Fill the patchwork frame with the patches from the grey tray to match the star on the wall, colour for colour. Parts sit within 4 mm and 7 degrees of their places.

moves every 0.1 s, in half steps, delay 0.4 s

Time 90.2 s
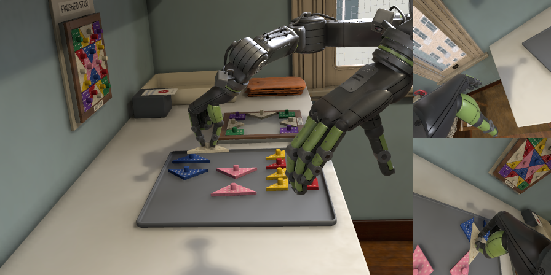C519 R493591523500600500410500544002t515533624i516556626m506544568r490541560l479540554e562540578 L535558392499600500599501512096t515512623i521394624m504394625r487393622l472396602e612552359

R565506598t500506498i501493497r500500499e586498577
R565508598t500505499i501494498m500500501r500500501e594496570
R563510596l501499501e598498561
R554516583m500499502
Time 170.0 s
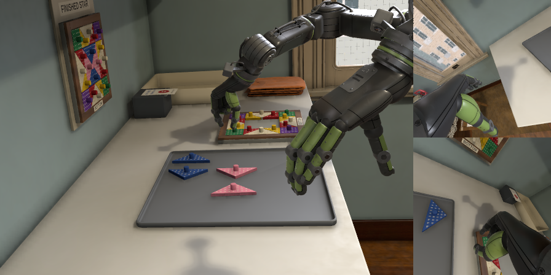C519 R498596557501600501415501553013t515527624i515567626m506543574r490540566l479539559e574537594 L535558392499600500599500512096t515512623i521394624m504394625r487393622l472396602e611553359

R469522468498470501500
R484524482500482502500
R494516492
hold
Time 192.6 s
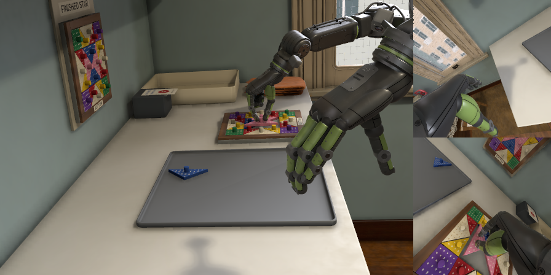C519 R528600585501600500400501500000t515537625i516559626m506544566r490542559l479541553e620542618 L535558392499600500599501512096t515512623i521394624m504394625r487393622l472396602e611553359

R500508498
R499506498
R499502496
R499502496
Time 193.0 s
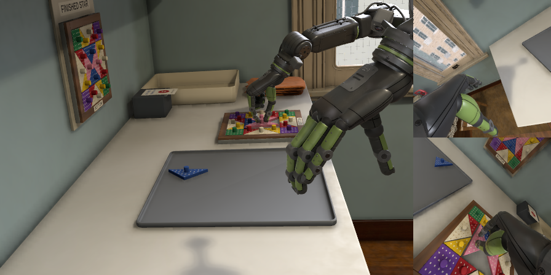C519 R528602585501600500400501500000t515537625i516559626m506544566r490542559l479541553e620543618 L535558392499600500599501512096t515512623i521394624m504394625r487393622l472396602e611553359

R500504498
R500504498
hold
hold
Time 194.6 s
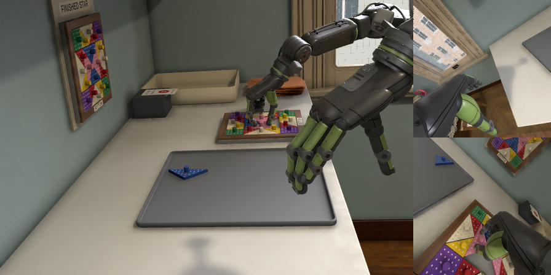C519 R528604584501600500400501500014t515526624i515568625m507542569r490541562l479539556e619543617 L535558392499600500599501512096t515512623i521394624m504394625r487393622l472396602e611553359

Rt500509499i501495499m500501498r500500497l501501498
Rm500500497
Rt500504499i500496499m500500497r500500497l500500498
Rt500502500i500498500m500500497r499500497l500500498
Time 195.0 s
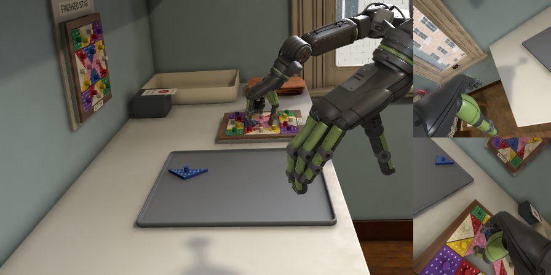C519 R528604584501600500400501500017t515525624i515571625m507543573r490541565l479539559e619543617 L535558392499600500599501512096t515512623i521394624m504394625r487393622l472396602e611553359

Rt499496502i499501502m500500504r500500504l500499503
Rt500498501i500501501r500500504
R502496500t500503500i500497500m500500501r500500501l500500501
R502488500t500498500i499502500m499501502r500500502l500500501
R500478498
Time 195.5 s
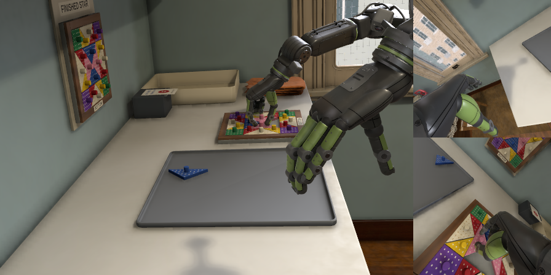C519 R528604584501600500400501500007t516532623i516565624m507543569r490541561l479540556e619543617 L535558392499600500599501512096t515512623i521394624m504394625r487393622l472396602e611553359

R496468493500498500500r500500502
R489464485
R477472468500496500500
R463484450500492500500
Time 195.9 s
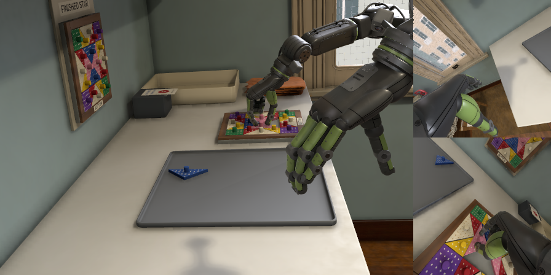C519 R528602584501600500400501500009t515530624i515565625m506543573r490540565l479539559e619542617 L535558392499600500599501512096t515512623i521394624m504394625r487393622l472396602e611553359

R446488427500490500500
R435490412500488500500e405480469 Le500502500
R430490405500488500500e403476460
R428488404500488502500i500499500e401482449
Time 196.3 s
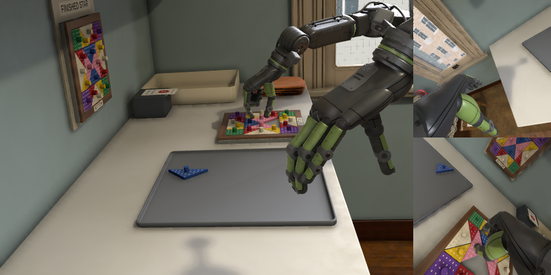C519 R525597581501600500400501498013t515527624i515567625m506544574r490540566l479539559e616542617 L535558392499600500599501512096t515512623i521394624m504394625r487393622l472396602e611553359

R429494403500486502500e405490442
R430498405500486502500e411490435
R432500407500488500500
R430502405500488502500
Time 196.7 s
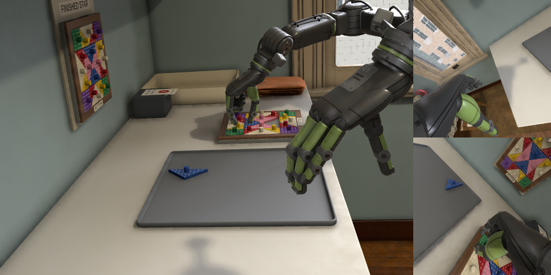C519 R509595560501600500401501488013t515527624i515567625m506544575r490540566l479539559e591537607 L535558392499600500599500512096t515512623i521394624m504394625r487393622l472396602e611553360

R430504405500486502500
R431508409500488502500
R444512425500490502500
R458518443500492502500
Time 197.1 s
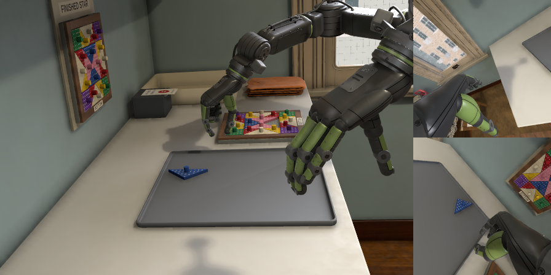C519 R493595539502600500402502479013t515527624i515567625m506544575r490540566l479539559e572536591 L535558392499600500599501512096t515512623i521394624m504394625r487393622l472396602e611553360

R474522465500494502500e474514453
R484524480e487508470
R493516494e495504486
Re497504495
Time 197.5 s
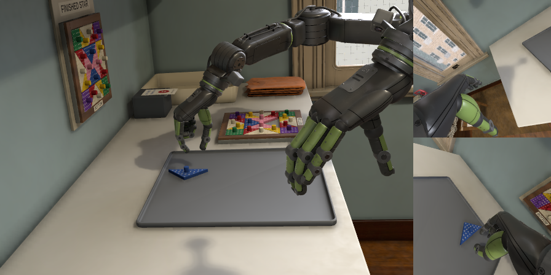C519 R479598520501600500405501470013t515527624i515567625m506544575r490540566l479539559e560539574 L535558392499600500599500512096t515512623i521394624m504394625r487393622l472396602e611553359

hold
hold
hold
hold
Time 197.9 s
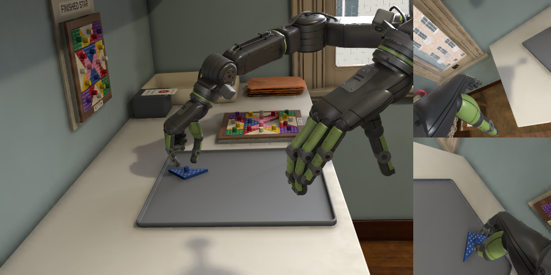C519 R476602516501600500405501468013t515527624i515567625m506544575r490540566l479539559e558540570 L535558392499600500599501512096t515512623i521394624m504394625r487393622l472396602e611553359

R503498503
hold
hold
R501496502
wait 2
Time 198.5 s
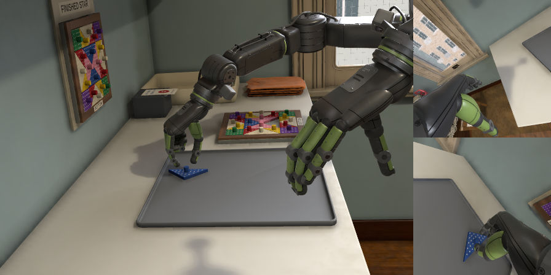C519 R476602517501600500405501468013t515527624i515567625m506544575r490540566l479539559e559540570 L535558392499600500599500512096t515512623i521394624m504394625r487393622l472396602e611553359

R502508500t500504500i500496500
R502518500
R502516500t500504500i500495500
R501508502t500503500i500495500
R501504502t500503500i500495500
Rt500503500i501495500
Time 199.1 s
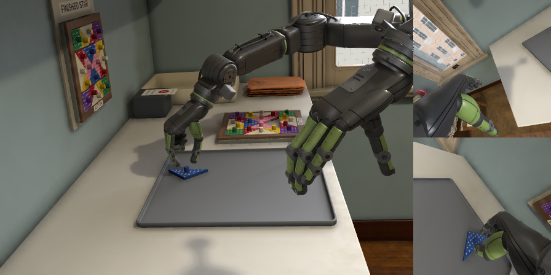C519 R476603517501600500405501468012t515528624i515566625m506544575r490540566l479539559e559541570 L535558392499600500599501512096t515512623i521394624m504394625r487393622l472396602e611553359

R502498500t500504500i501495500
Rt500499500i500499500
R502496500t500504499i500495498m500500498r500500499l500500499
R502494500t501506498i501494497m501500497r500500497l501500497
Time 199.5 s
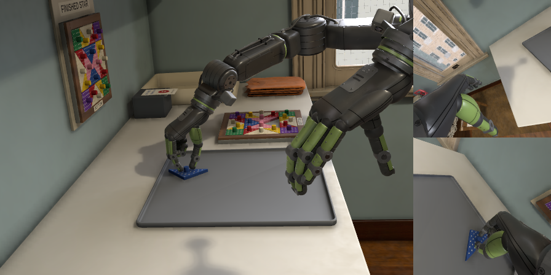C519 R476606517501600500405501468004t515533624i516560626m506544575r490540566l479539559e558542570 L535558392499600500599500512096t515512623i521394624m504394625r487393622l472396602e611553359

R502486500t501508498i501493498
R501478502i501494499m500500497r500500497l501501497
R506468508500504500500m500500497r500500497
R513458515500508500500i501493498m500500497l500500498
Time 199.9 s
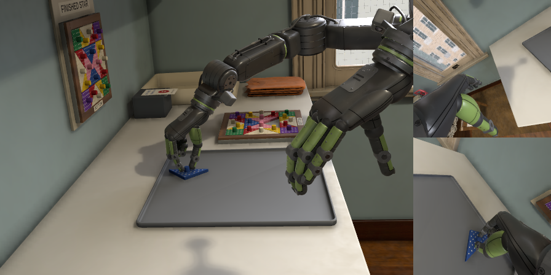C519 R476606517501600500405501468002t515533624i516557625m506544574r490540566l479539559e558542570 L535558392499600500599501512096t515512623i521394624m504394625r487393622l472396602e611553359

R525452531500516500500m500500497r500500497l500500498
R542454549500528500500
R559466572500540500500m500500497r499501498l500501499
R570480587500550498500
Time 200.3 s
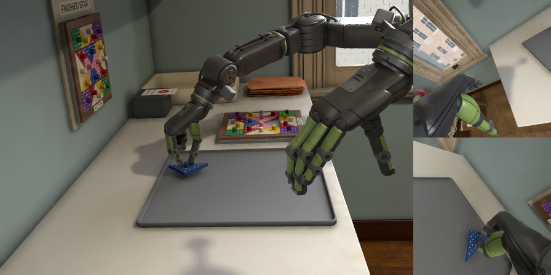C519 R477600518501600500405501470001t515534624i516557626m506544570r491540562l479540555e559539572 L535558392499600500599500512096t515512623i521394624m504394625r487393622l472396602e611553359

R574490594500554498500e552486566
R576492595500554500500e553486560
R576494595500554498500
R576496595500554498500
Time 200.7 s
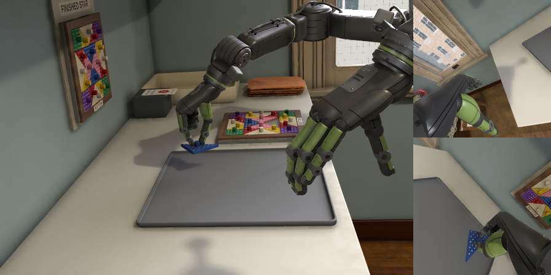C519 R487592530500600500400500494001t515534624i516557626m506544566r490541559l479540553e568534586 L535558392499600500599500512096t515512623i521394624m504394625r487393622l472396602e611553359

R576500595500554498500
R574502594500556498500
R576504595500556498500
R576506595500554498500
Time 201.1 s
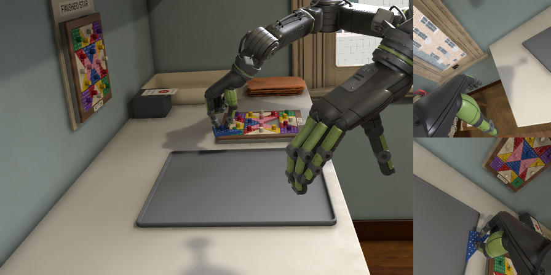C519 R503591551500600500406500534001t515534624i516557626m507544566r490541559l479540553e580533599 L535558392499600500599501512096t515512623i521394624m504394625r487393622l472396602e611553359

R574508592500554498500
R573510590501552496500
R564516577501544496500
R549524559500536498500
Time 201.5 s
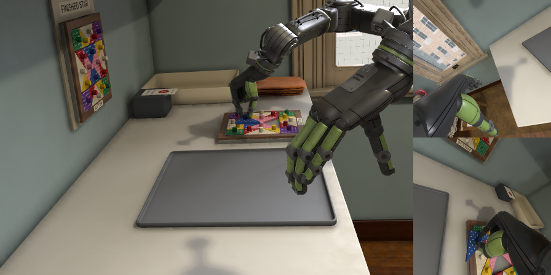C519 R517591569500600500425500566001t515534624i516557626m507544566r490541559l479540553e590535607 L535558392499600500599500512096t515512623i521394624m504394625r487393622l472396602e611553359

R532532539500524498500
R517534523500512498500
R508522510
R503506503502502500500
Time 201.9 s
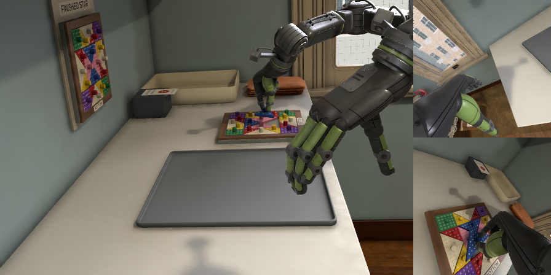C519 R532594587500600499454501589001t515534624i516557626m507544566r490541559l479540553e603539613 L535558392499600500599501512096t515512623i521394624m504394625r487393622l472396602e611553360

hold
hold
hold
hold
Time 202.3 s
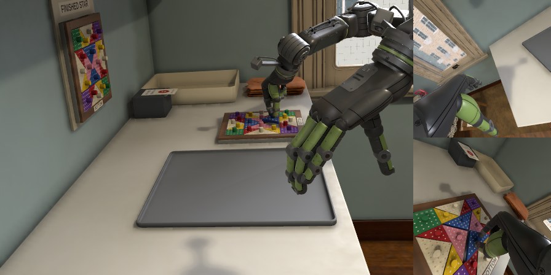C519 R537600593501600500465501594001t515534624i516557626m507544566r490541559l479540553e606540614 L535558392499600500599501512096t515512623i521394624m504394625r487393622l472396602e611553360

R500498498
R501498496
hold
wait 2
R502500500500502500500
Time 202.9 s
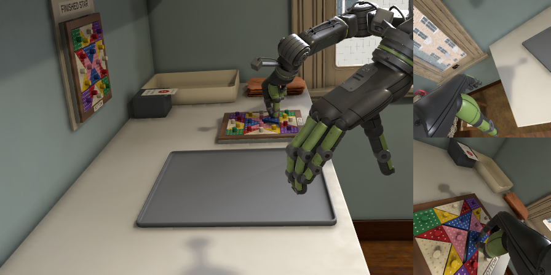C519 R537600593501600500465500594001t515534624i516557626m507544566r490541559l479540553e606540614 L535558392499600500599501512096t515512623i521394624m504394625r487393622l472396602e611553360

R501502502500504500500
R501506502
R502510500
hold
R500502498
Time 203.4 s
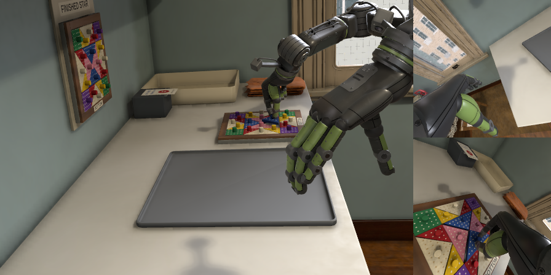C519 R537601593501600500467500594001t515534624i516557626m507544566r490541559l479540553e605540614 L535558392499600500599501512096t515512623i521394624m504394625r487393622l472396602e611553360

R500504498
R502506500
R502504500
hold
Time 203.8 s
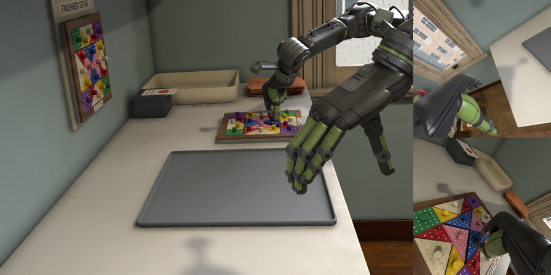C519 R537602593501600500467500594001t515534624i516557626m507544566r490541559l479540553e605541614 L535558392499600500599501512096t515512623i521394624m504394625r487393622l472396602e611553360

hold
Rt500503499i500497499
Rt499500500i500499500
Rt500498500i500502500
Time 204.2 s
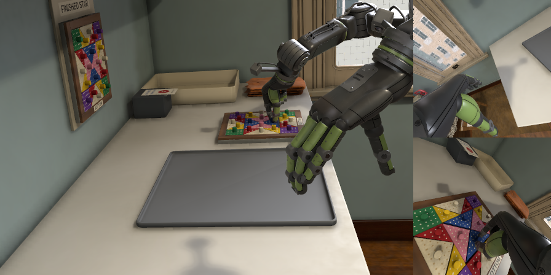C519 R537603593501600500467500594002t515533624i516557626m507544566r490541559l479540553e605541614 L535558392499600500599501512096t515512623i521394624m504394625r487393622l472396602e611553360

Rt500496500i499504500
Rt500490500i499513499m500500502r500500502l500500502
Rt500479500i499525499m500499505r500499503l500499504
Rt500481500i500531498m500499505r500498503
Rt500485500i500519499m500500505r500499503l501499504
Rt500494500i500504500m500500504l500500502
Rt500499500i500496501r500500502l500500502
Rr500500502
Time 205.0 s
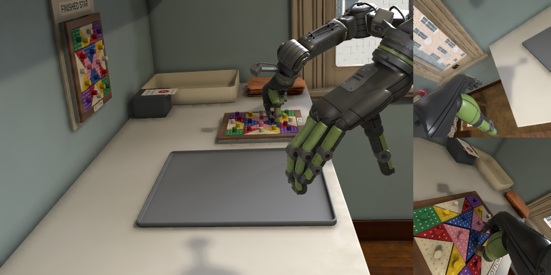C519 R537604593501600500467500594019t515522625i515570625m507544568r490540561l478540555e605541614 L535558392499600500599501512096t515512623i521394624m504394625r487393622l472396602e611553360

Rl501500501
Ri500499500r500501501
Rr500501501
hold
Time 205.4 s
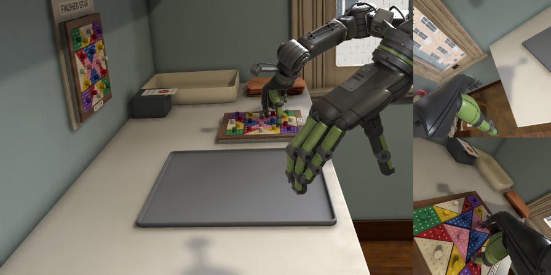C519 R537604593501600500467500594041t515509625i515586625m507543574r490539564l478539559e605541614 L535558392499600500599501512096t515512623i521394624m504394625r487393622l472396602e611553360

hold
R502492499
R502484499
R504472501
R510456502
R523440508
R542428514
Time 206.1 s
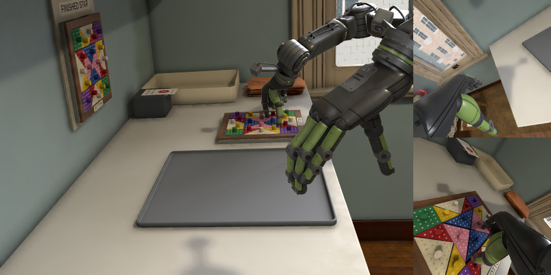C519 R537603593501600500467500594039t515510625i515584625m507543574r490540566l479539560e605541614 L535558392499600500599501512096t515512623i521394624m504394625r487393622l472396602e611553360

R557422520
R567424522
R559438518
R542458514e536514505
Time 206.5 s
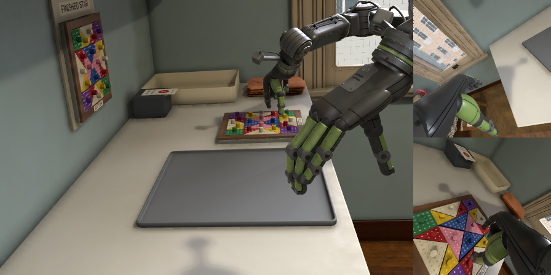C519 R540592594501600500467500594039t515510625i515584625m507543574r490540566l479539560e612540616 L535558392500600500599500512096t515512623i521394624m504394625r487393622l472396602e611553360

R521478507e516512500
R508490502 Le502496499
hold
hold
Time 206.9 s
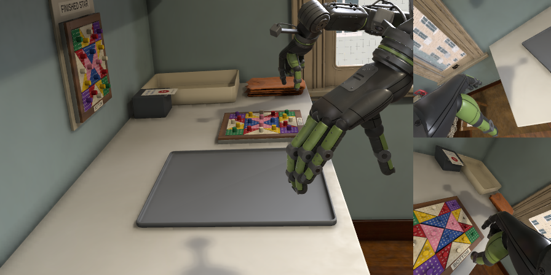C519 R553578599500600500467500594039t515510625i515584625m507543574r490540566l479539560e623543618 L535558392499600500599501512096t515512623i521394624m504394625r487393622l472396602e611554360

hold
hold
hold
hold
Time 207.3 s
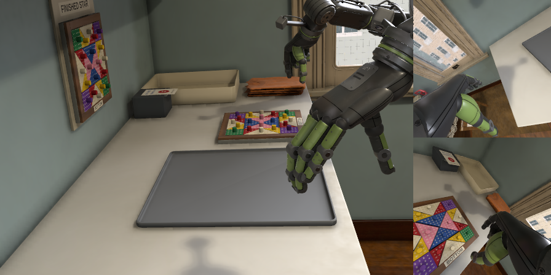C519 R555576599501600500467500594039t515510625i515584625m507543574r490540566l479539560e624543618 L535558392499600500599501512096t515512623i521394624m504394625r487393622l472396602e611553359

hold
hold
hold
hold
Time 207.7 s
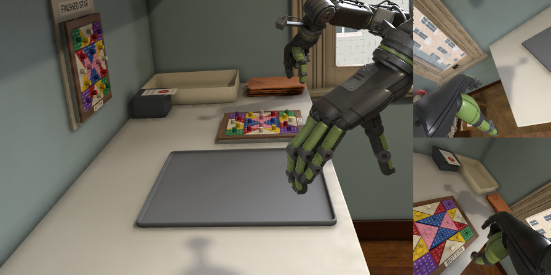C519 R555576599501600500467500594039t515510625i515584625m507543574r490540566l479539560e624543618 L535558392499600500599501512096t515512623i521394624m504394625r487393622l472396602e611553359

hold
hold
hold
hold
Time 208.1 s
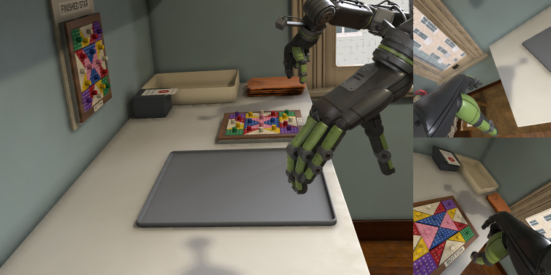C519 R555576599501600500467500594039t515510625i515584625m507543574r490540566l479539560e624543618 L535558392499600500599501512096t515512623i521394624m504394625r487393622l472396602e611553359

done
